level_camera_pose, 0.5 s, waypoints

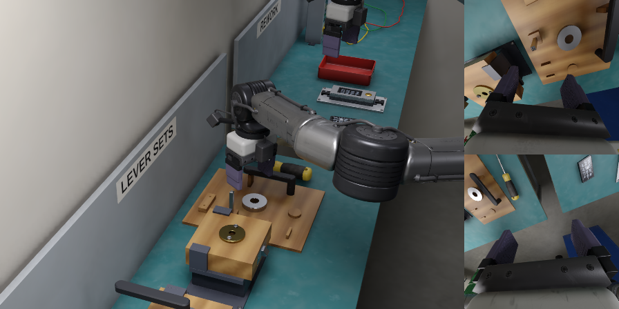R 269 547 1375, 0 100 0, 55 0 84, 94. L 57 720 1077, 0 100 0, 77 0 64, 74. Camera 861, 1 53 85, 100 -3 0
R567637594500600500555500584094 L514680519500600500577500564074

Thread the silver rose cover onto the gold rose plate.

L519694537500600500534500594074
